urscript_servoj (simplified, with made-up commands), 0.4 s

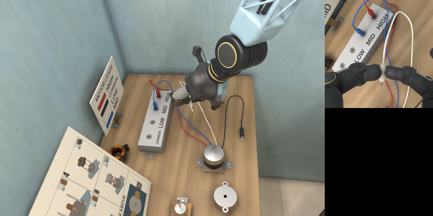R joints -7 50 3 109 37 -15 101, 816 93 119, 55 -3 -84, -55 -77 -33, 4, tips 0 -8 156, 30 95 176, 0 19 158, -30 94 176. Torso joints 638. Camera 522 577 725, 42 -52 -74, -85 -50 -13
servoj([-0.1223, 0.8721, 0.0563, 1.9091, 0.6414, -0.2618, 1.7543])
rq_move(248)
set_thumb([0.000, -0.008, 0.156])
set_index([0.030, 0.095, 0.176])
set_middle([0.000, 0.019, 0.158])
set_ring([-0.030, 0.094, 0.176])
set_torso([0.638])

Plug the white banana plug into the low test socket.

servoj([-0.2724, 0.9499, -0.0033, 1.9060, 0.5956, -0.6482, 1.6673])
rq_move(255)
set_thumb([0.000, 0.008, 0.145])
set_middle([0.000, -0.008, 0.142])
